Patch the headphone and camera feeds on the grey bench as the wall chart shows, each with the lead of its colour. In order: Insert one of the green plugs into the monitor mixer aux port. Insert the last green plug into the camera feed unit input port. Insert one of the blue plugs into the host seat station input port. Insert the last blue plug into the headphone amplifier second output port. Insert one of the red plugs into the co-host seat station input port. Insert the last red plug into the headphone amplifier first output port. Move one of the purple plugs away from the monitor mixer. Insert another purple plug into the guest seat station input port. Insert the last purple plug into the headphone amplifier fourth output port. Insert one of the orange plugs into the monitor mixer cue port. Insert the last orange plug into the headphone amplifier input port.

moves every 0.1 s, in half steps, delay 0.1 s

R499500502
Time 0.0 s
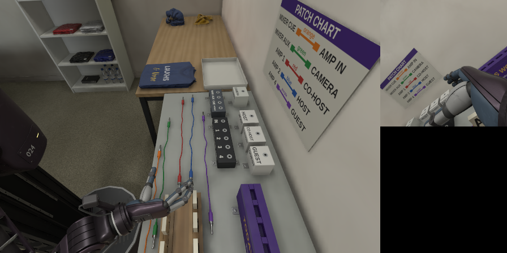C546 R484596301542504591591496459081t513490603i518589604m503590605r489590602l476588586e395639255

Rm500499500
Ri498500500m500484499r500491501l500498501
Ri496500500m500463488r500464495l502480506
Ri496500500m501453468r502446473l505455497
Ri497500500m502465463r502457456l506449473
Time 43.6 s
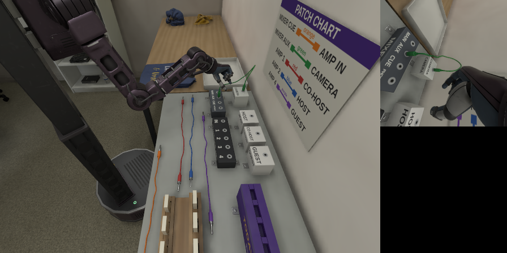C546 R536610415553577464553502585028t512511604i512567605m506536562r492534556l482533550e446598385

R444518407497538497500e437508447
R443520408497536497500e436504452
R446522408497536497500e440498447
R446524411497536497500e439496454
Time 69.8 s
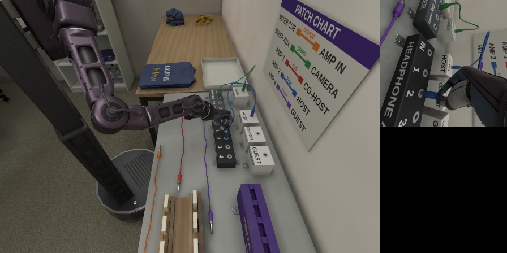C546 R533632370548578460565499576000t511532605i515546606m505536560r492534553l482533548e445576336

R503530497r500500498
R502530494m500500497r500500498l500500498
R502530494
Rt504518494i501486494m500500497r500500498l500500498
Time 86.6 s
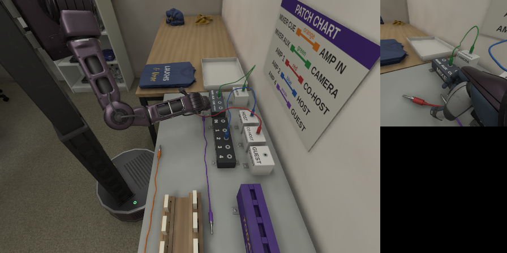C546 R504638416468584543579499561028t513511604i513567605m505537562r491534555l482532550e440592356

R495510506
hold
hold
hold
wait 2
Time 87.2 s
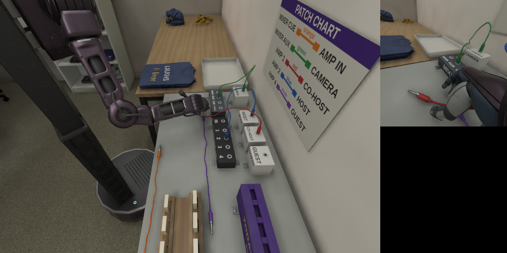C546 R502642418465585540575500566028t513511604i513567605m505537562r491534555l482532550e442593358

R502500501
hold
hold
R499500502
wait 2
R492508514t500506500i500495500
R483516525
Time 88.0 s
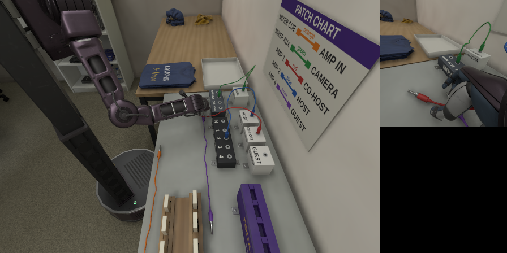C546 R503642417465585540575500566028t513511604i513567605m505537562r491534555l482532550e442593358

R477526535500502500500i500495500
R476532537t500504500i500494500
R482536526t500504500i500494500
R489534517i500494500
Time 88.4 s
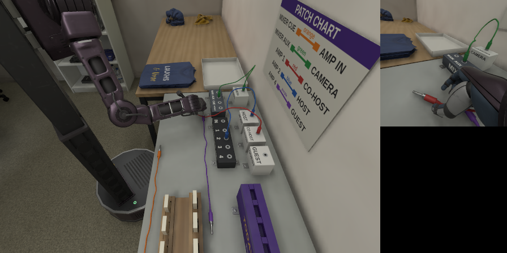C546 R499647423465585540576500565019t513517604i513561606m505537562r491534555l482532550e439595362

R494528508t500503500i500494500
R497520503t500503500i500494500
R499510502t500504500i501494500
Rt500504500i501494500
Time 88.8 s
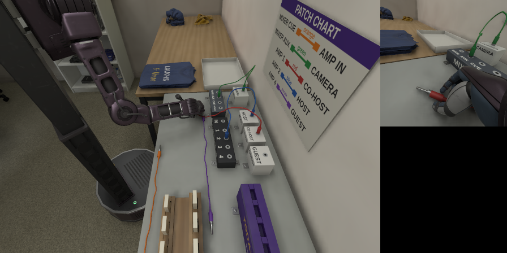C546 R498652425466585541576500565012t513521604i513553606m505537562r491534555l482532550e439596365

Rt500504500i501494500
Rt499504500i500494500
R499502502t499505500i500493499
Rt500505498i501493497
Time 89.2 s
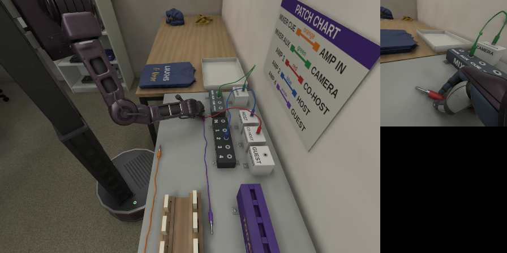C546 R498653425466585541576500565006t513524605i514548606m505537562r491534555l482532550e439596365

Rt501514496i503486494m500500498r500500498l501501498
R500492500t501521492i504480490m500500497
R501474498498500499500t501522492r500500497
R505456494491500492500t502519493i502483492m500500497l500500498
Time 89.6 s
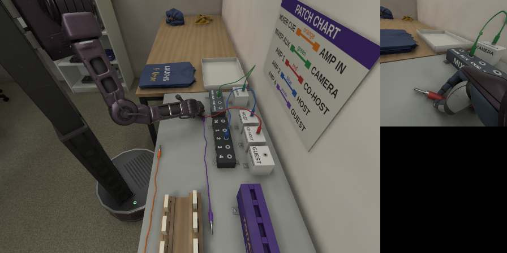C546 R498652425465585540576500565004t513524604i515545605m505537560r491534554l482533549e439596365

R510448488483498483500t502512497i501489496r500500498
R512446482476498476500t502510498i501491497m500500497r500500498l500500498
R518450478473498473500t503512497i502488496r500500498l501500498
R520454475471498472500t502510497i502490496m500500497r500500498
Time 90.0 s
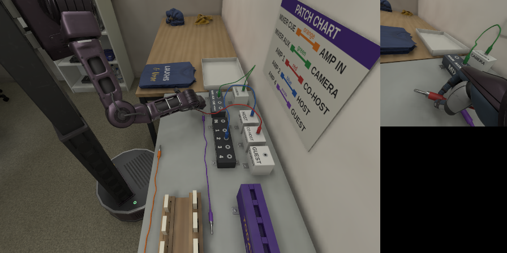C546 R500643422474591531576499566004t512525604i513546606m505537557r492534551l482533547e438594359

R524458473471496472500t502512496i502488495r500500498l500500498
R523462472471496472500t501510497i501490496m500500498r500501498e501494486
R524464470471496472500m500501498e500494487
R525466469471496472500r500501499l500501499
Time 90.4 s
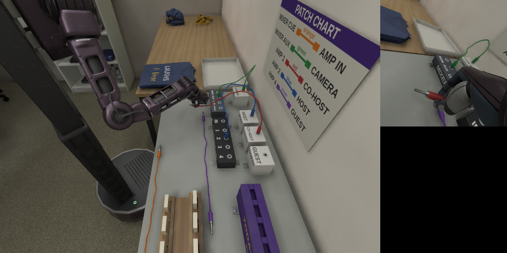C546 R505635416493599512574498567005t513525604i514546606m505537554r492534549l482533544e439592355

R526468467471496472500t502511497r500501499
R528472466471498472500
R526474464471498472500
R526476464471496472500
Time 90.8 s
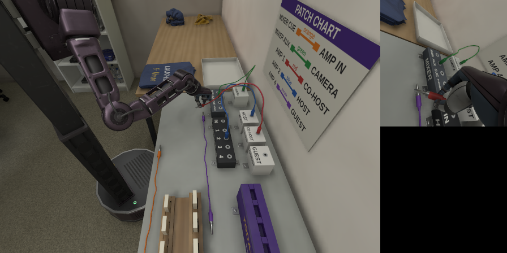C546 R511628408512599492572497570005t513525604i514546606m505538553r492535548l482534543e439591352

R528478466471496472500
R529480464471496472500
R530482463471498472500
R530484463471498472500
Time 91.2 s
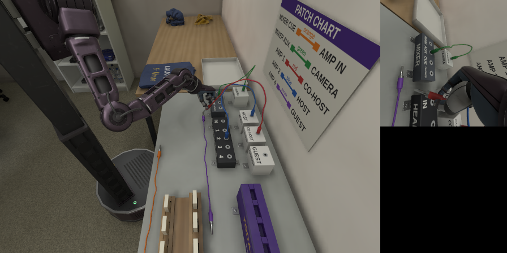C546 R518624400531591474569497572005t513525604i514546606m505538553r492535548l482534543e440589350

R530486463471498472500
R528490461471496472500
R531494461471496472500
R533502459471498472500
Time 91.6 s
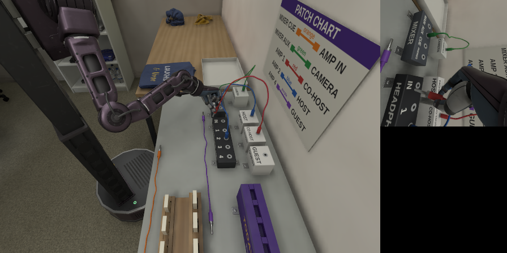C546 R525621392549577458567498574005t513525604i514546606m505538553r492535548l482534543e439588348

R531510461471498472500t500510497i502489496r500501499l500501499
R523520468476498476500
R513530480484498485500
R506526492493498492500
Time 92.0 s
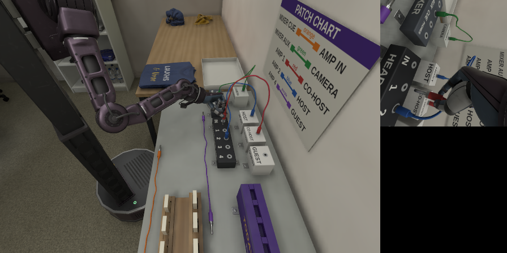C546 R531622383562557446566500575005t512524604i514546606m505538553r492536547l482535543e436590349

R503514500
hold
R499500502
hold
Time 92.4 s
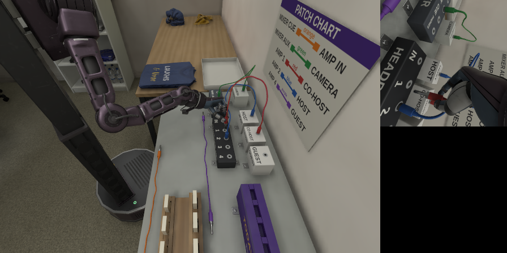C546 R532625382564553445565499576005t512524604i514546606m505538553r492536547l481535543e435591351

hold
hold
hold
hold
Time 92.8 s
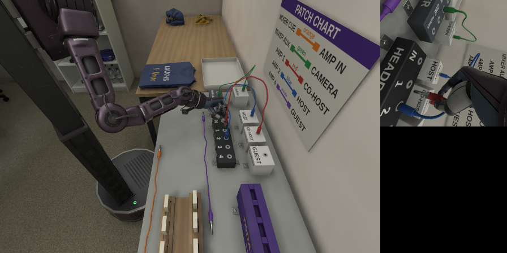C546 R532625382564553445565499576005t512524604i514546606m505538553r492536547l481535543e435591351

R500508503504500498500
R499514504510500498500
R499520504512500497500
R499520502512500497500
R499518502508500499500
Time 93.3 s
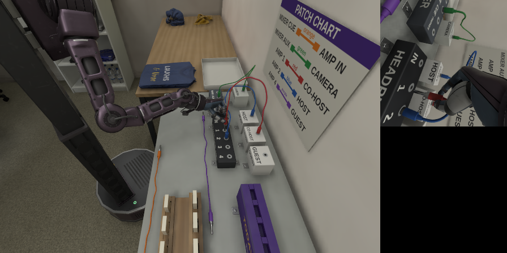C546 R532628382565555448565494576005t512524604i514546606m505538553r492536547l481535543e433592353

R499514502
hold
hold
hold
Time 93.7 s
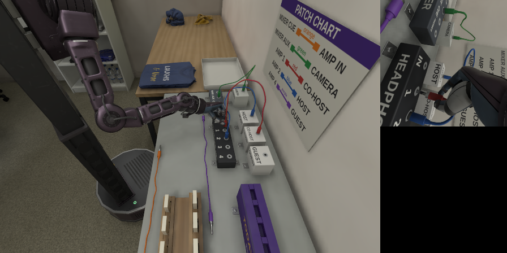C546 R532631382565557450565491575005t512524604i514546606m505538553r492536547l481535543e432593354

R499508502
R499518502t501512497i502488495
R500524500
R500524500t502514496i502486494
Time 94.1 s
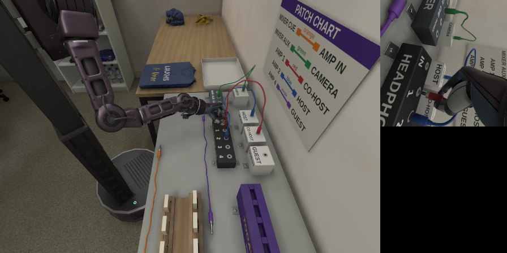C546 R532633382565557450565491575005t512524604i514546606m505538553r492536547l481535543e432594355

R500518500t503516495i503484493
Rt504518494i504481492
Rt504521493i504479490
Rt505523492i505477489
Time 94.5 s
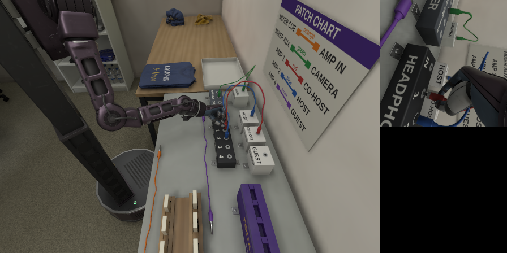C546 R533635383566557450565491576004t510525604i514546606m505538553r492536547l481535543e432595357

Rt505525490i505475486
R500500500501500506500t502513496i502486494
R500490497503500515500t500499500i500499500
R501480496505500522500t500497500i500502500
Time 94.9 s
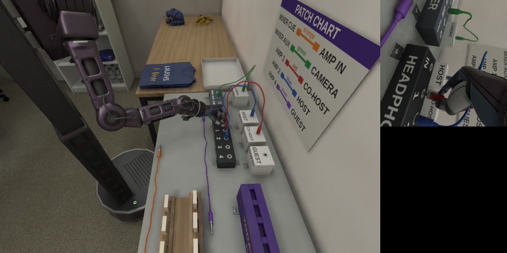C546 R533635383565557450565491575004t510526604i514546606m505538553r492536547l481535543e432594356

R501474496504500527500t500496500i500504500
R500476497502498522500t499496500
R497486500502498514500t500499500
Rt500503500i499504500m500500502r500500501l500499501
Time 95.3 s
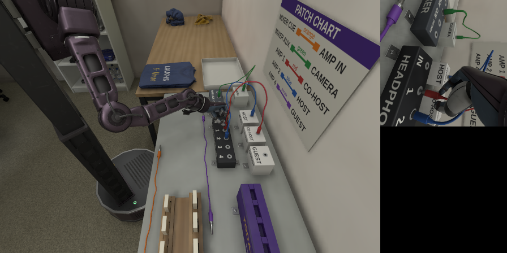C546 R533631382555568452565499576010t511522604i513550606m505538553r492536547l482535542e440587347

Rt501503500m500499505r500497503l501497503
R499500502m500499504r500498505l500499505
Rt502501500m500498504r500499503l500499505
Rt502505500i501493499m500500506r500500506l500500506
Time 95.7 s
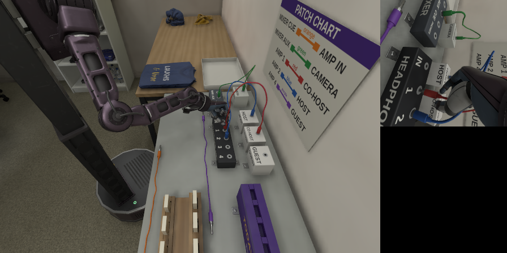C546 R532631382554570453565501576009t511524604i513554606m506537557r492534550l482533545e441586346

R500498503505500504500l501499503
R500498503507500508500
R502496501508500509500t500504500i500496500
R500498500508500509500i501496500
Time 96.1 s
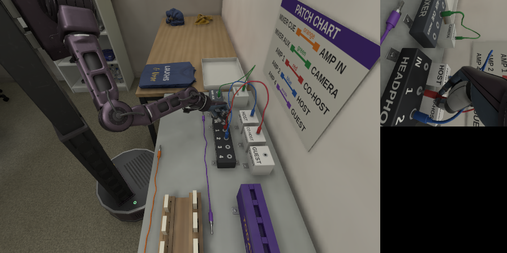C546 R532631382552572455565500576001t513528604i513548605m506537563r492534555l482533550e442585345

R500498500508500509500t500504500i500499500
R500500500508500509500t500505499i501494498m500500499
R503508500t501511496i502487495m500500497r500500498l500500498
R503518500t502517493i503482492
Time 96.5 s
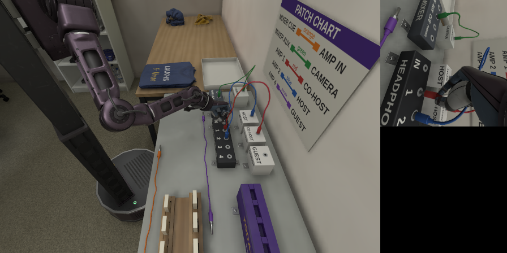C546 R532631382548578459565500576000t513530605i513547606m506537563r492534556l482532550e445582343

R501526498m500500497r500500497
R500532497m500500497l501500498
R504536495r500500498
R504532495m500500497r500500498l501500498
